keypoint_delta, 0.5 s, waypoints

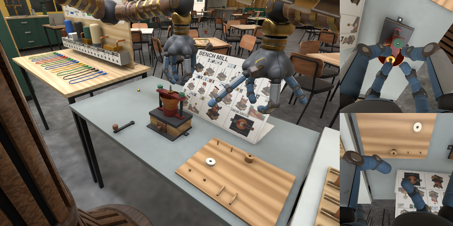R 274 295 522, 0 100 0, -6 0 100, 36, tips 0 -27 163, 146 0 158, 0 28 163, -146 0 158. L 41 294 759, -1 100 0, 40 1 -92, 34, tips 0 27 179, 27 0 179, 0 -27 179, -27 0 178. Base. Camera 1343, 0 52 85, 100 0 0

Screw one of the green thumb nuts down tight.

R499500500501500495500500504t500500499i500500500m500500500r501500501 L512531489506500501498501497t500500500i500500500m500500500r500500500 B500500500
